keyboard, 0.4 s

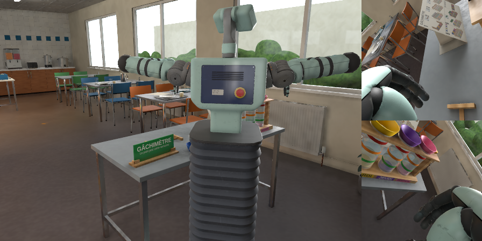R 632 251 1579, 0 100 0, 20 0 98, 26, tips 13 21 104, 18 59 105, 3 59 105. L -33 250 1709, 0 100 0, -20 0 -98, 31, tips 13 -18 104, 17 -61 105, 4 -60 105. Base. Camera 621, 0 25 97, 100 1 0

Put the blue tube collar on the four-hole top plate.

R> a2 r1 s1 L> a2 s1 B -45 17 11.9
